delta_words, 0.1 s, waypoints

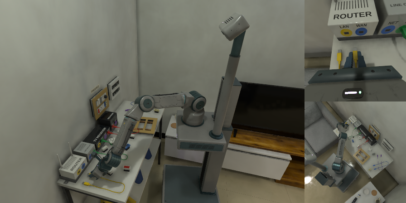R -349 934 735, -66 73 16, 24 1 97, 14. Camera 961, 1 51 86, 100 -1 0

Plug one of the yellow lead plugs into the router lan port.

R right 1 up 13 away 1 tipaway 0 close 14
